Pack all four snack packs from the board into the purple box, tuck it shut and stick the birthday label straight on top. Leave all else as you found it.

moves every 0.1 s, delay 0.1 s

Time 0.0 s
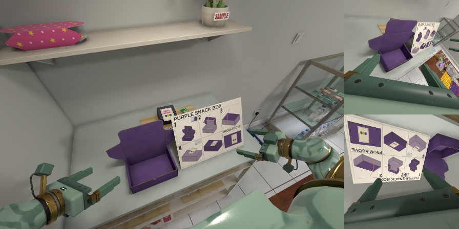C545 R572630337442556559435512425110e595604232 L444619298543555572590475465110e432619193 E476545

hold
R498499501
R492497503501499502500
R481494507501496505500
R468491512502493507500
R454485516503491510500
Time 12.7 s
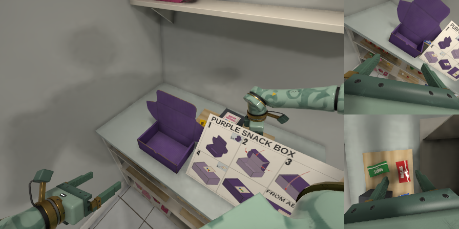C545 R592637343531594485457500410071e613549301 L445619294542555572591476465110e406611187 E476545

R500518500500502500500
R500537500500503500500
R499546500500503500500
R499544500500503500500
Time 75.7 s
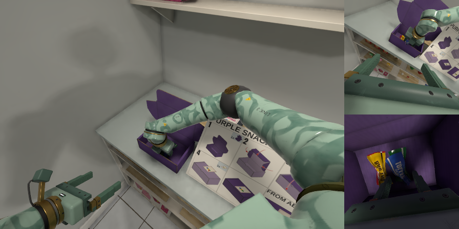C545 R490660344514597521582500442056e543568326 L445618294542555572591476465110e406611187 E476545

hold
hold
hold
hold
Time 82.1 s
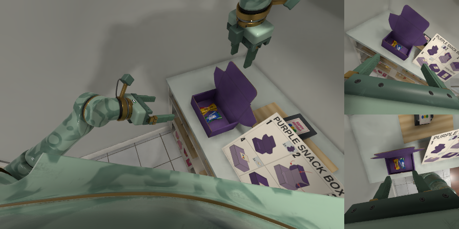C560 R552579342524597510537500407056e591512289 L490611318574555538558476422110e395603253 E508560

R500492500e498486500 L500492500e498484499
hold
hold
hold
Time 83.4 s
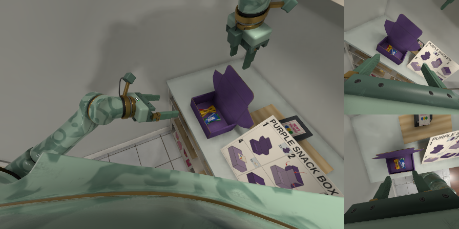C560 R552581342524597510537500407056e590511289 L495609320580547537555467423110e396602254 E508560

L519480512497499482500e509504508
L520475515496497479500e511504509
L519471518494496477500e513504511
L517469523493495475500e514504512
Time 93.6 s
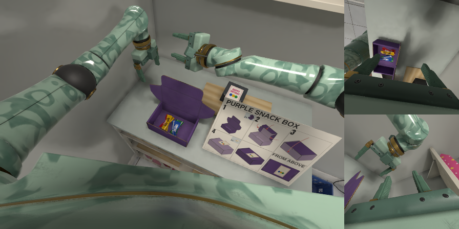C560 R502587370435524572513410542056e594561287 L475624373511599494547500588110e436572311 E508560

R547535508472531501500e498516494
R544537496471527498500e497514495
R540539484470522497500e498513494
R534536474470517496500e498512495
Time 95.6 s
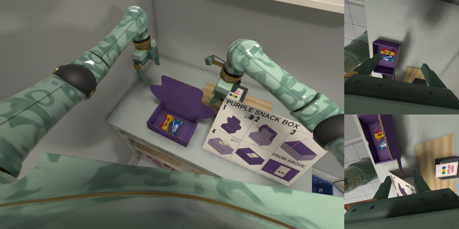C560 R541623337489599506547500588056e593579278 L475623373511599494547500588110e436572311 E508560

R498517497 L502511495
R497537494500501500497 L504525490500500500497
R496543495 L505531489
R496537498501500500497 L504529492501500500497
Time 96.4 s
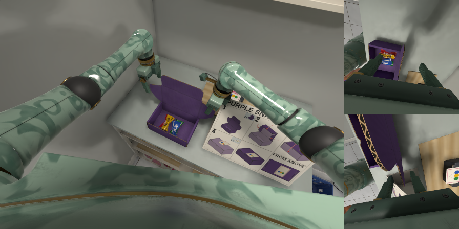C560 R539642336489599506547500588044e589587274 L477640369511599494547500588098e439578307 E508560

R496499494500518499500 L499500498501494500500
R496499494500519500497 L498499495501486500497
R496500495500518500500 L497500494500482500500
R496500496500518500497 L498500493500482500497
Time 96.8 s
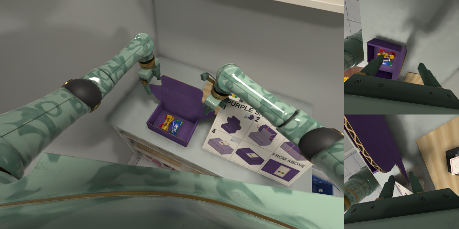C560 R538642334491599508567500575038e589588273 L477642368511599496539500592092e437581306 E508560

R495499496500518500500 L499500494500482500500
R495499496500518500497e495506497 L499500493500482500497
R494499496500518500500 L500499493500482499500
R494500496500519500497 L499499493499482499497
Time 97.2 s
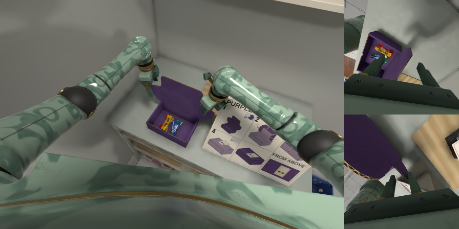C560 R536642332493599510584500554032e587589272 L476642365512599499513500599086e433584303 E508560

R494500497500518500500 L500500494499482500500
R494500498500518500497 L501500494500482500497
R495500498500518499500 L501500493500482500500
R494500498500519499497 L501500493500481500497
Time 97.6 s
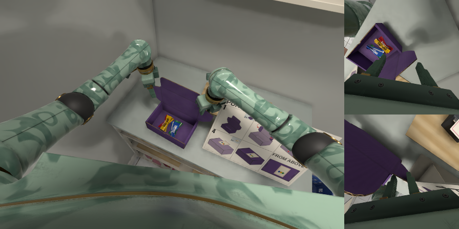C560 R534642331496599511595500530026e585591272 L476642363512599502486500599080e431587300 E508560

R493499498500518500500 L502499494500482500500
R494499499500518500497 L502500494500482500497
R494499499500518500500 L502500494500482500500
R494500500500519500497 L503500493500482500497
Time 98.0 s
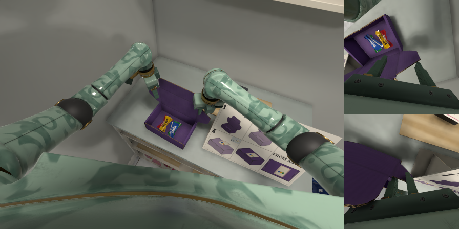C560 R531642331500599512600500503022e582592273 L477642360511599505460500591074e429590298 E508560

R493499501500519500500 L504500493500482500500
R493499501500519500497 L505500494500482500497
R493499502501518500500 L506500495500482500500
R493500502501518500497 L506501494500482500497
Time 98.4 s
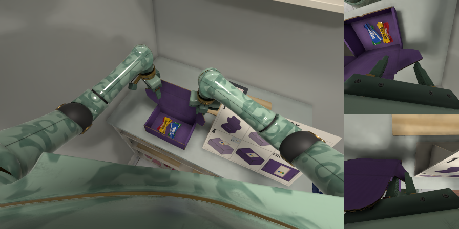C560 R529642331503599511597500475017e578593274 L478642358509599508436500577068e429592296 E508560

R491500500502518500500 L507501494500482500500
R490501499504517498497 L508501494500482500497
R489503496507514497500 L509501493501483500500
R488505493509511495497 L509502491502484499497
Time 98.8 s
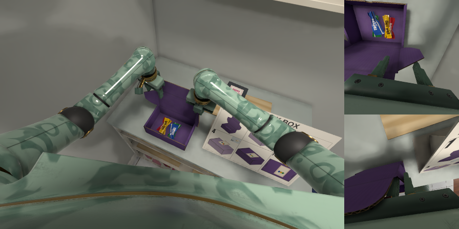C560 R527642331506599513587501450013e575594274 L479642357508599511417501556063e430594294 E508560

R488508490512508492500 L508504488505486497500
R488511488513504491497 L506505487508489497497
R490510490508500493500 L505505490506494499500
R503498504495499502497 L501499503497503502497
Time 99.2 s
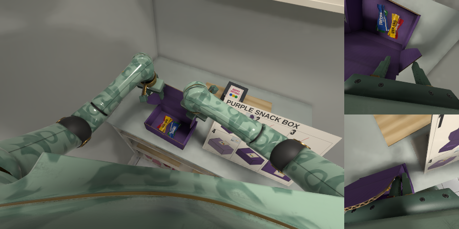C560 R524643328516594530579506439005e573598269 L479642354512597520407504537058e427599288 E508560

hold
L500501506497502503497
hold
L500502498500500500497
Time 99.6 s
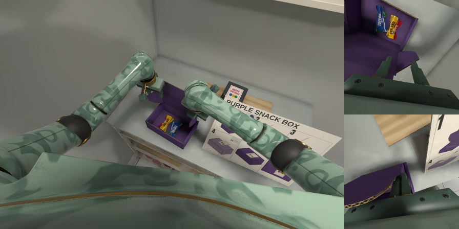C560 R524642329513596526579506439003e573597269 L479642355511598517408503539052e427598289 E508560

R500501500499499498508
L502502500500501499497
R501501501499500499500
L501502499499501499497
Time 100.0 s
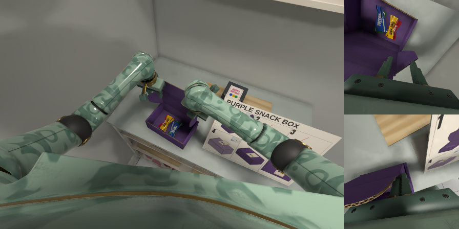C560 R524642329513595527579506439004e574597270 L479642355510598518408502539047e427598289 E508560

R499501500
L502502500499500499497
L502502500
L502502500500501499497
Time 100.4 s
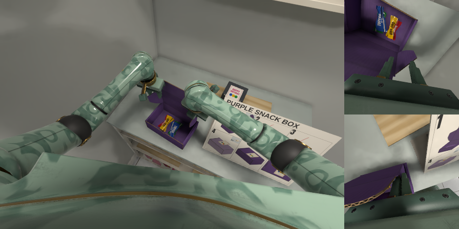C560 R524642329513595527579506439004e574597270 L479642355510598517408502539042e427598290 E508560

hold
L502502500500501499497
hold
L502503499499501499497
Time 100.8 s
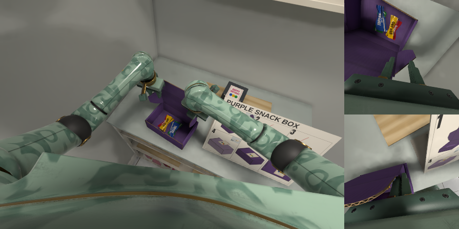C560 R524642329513595527579506439004e574597270 L479641355510598518408502539037e427598290 E508560

hold
R500501501499499499508 L502503500499500499497
L503502500
L503502500500501499497
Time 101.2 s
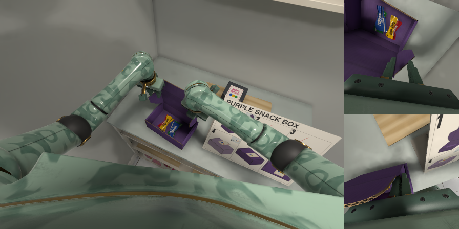C560 R524642329513595527579506439004e574597270 L479641355510598518408502539032e427598290 E508560

hold
L502503499499501499497
hold
L502503500499500499497
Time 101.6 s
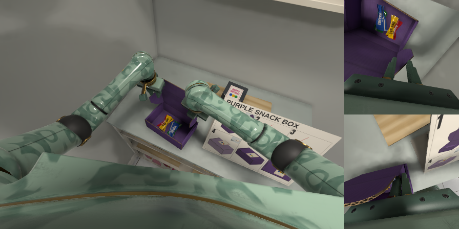C560 R524642329513596527579506439004e574597270 L479641355510598518408502539027e427598290 E508560

L502503500
L502503500500501499497
hold
L502503499499501499497
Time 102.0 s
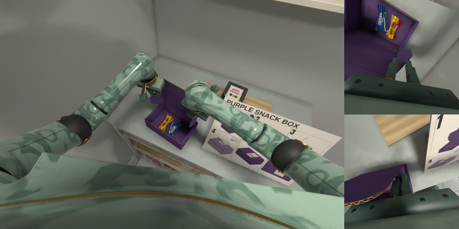C560 R524642329513596527579506439004e574597270 L479641355510598518408502539022e427598290 E508560

hold
L502503500500501499497
hold
L502503500499500499497
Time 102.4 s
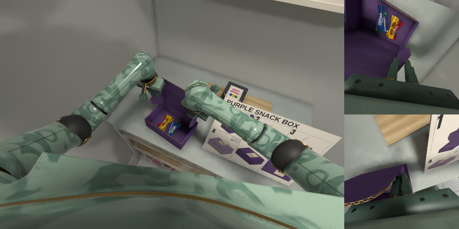C560 R524642329513596527579506439004e574597270 L479641355510598518408502539017e427598290 E508560

hold
L502503500500501499497
L502503500500501500500
L501503500499501500497
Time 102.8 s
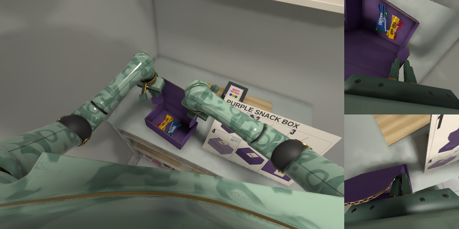C560 R524642329513596527579506439004e574597270 L479641355510598518408503539012e427598290 E508560

hold
L501503500500500499497
L501503500500500499500
L501503500
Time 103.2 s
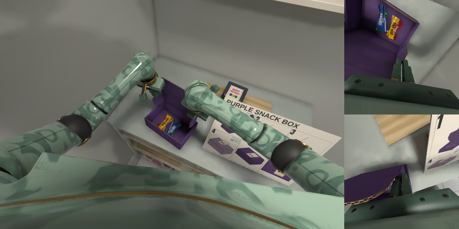C560 R524642329513596527579506439004e574597270 L479641355510598518408502539005e427598290 E508560

hold
hold
R498501499498500499500 L502504501500504500500
R496501496496500499511 L503505501500508500510
